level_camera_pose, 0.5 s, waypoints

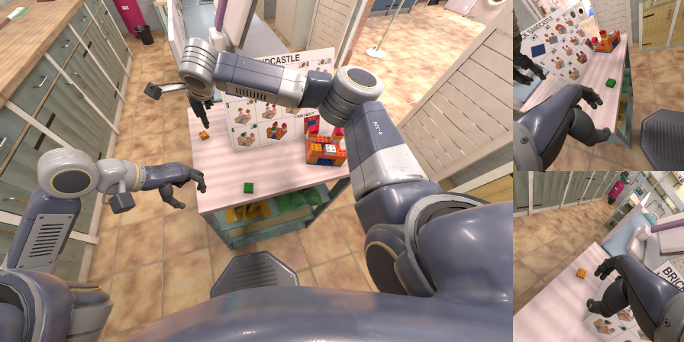R -172 380 443, 1 100 0, -45 1 89, 49, tips 15 15 124, 24 78 125, 6 79 125, -10 40 66, -21 39 60. L -177 434 195, 21 97 -15, -65 2 -76, 48, tips 15 -15 124, 24 -79 125, 7 -78 125, -10 -40 66, -21 -39 59. Base. Camera 1390, 0 84 54, 100 0 0
R457595361501600500455501589049t500500500i500500500m500500500r500500500l500500500 L456608299521597485435502424048t500500500i500500500m500500500r500500500l500500500 B500500500

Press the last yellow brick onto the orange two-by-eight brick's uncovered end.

R445617377500600500444500583049 L453609298520597484433502426048
